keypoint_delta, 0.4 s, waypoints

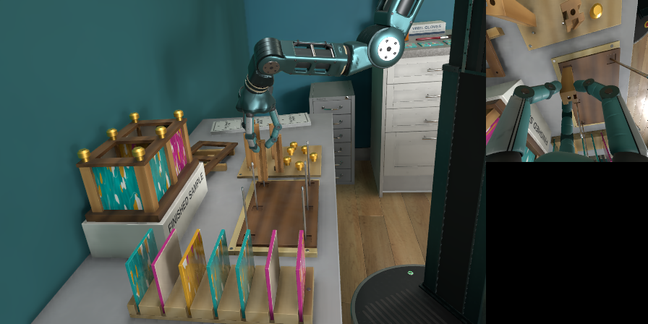R 1 387 982, -1 100 0, 57 0 -82, 25, tips 0 -19 152, 18 11 152, -18 11 152. Base. Camera 525, -4 40 91, 99 11 0

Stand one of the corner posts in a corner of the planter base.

R501519500507500488490500512t500508497i491493496m509493496 B500500500
